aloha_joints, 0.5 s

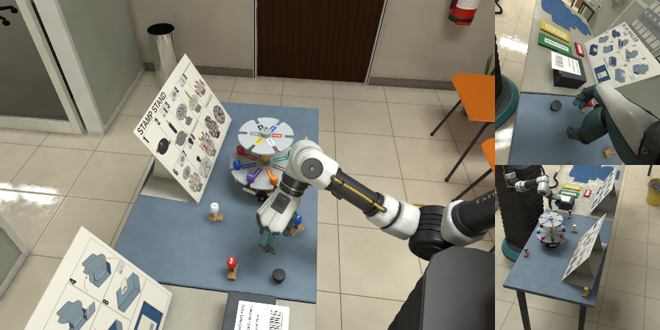R joints 13 10 105 46 -100 -57, 433 -179 114, 1 0 -100, 32 95 0, 44, tips 15 17 124, 24 77 125, 7 77 125, -10 40 66, -21 39 60. Torso joints 445. Base. Camera 303 319 888, 27 -65 -71, -93 -37 -1
[0.224, 0.175, 1.834, 0.796, -1.742, -0.998, 0.46, 0.015, 0.017, 0.124, 0.024, 0.077, 0.125, 0.007, 0.077, 0.125, -0.010, 0.040, 0.066, -0.021, 0.039, 0.060, 0.445, 0.000, 0.000, 0.000]

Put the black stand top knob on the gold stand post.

[0.178, 0.044, 1.735, 0.683, -1.715, -1.201, 0.46, 0.015, 0.017, 0.124, 0.024, 0.077, 0.125, 0.007, 0.077, 0.125, -0.010, 0.040, 0.065, -0.021, 0.039, 0.060, 0.445, 0.000, 0.000, 0.000]
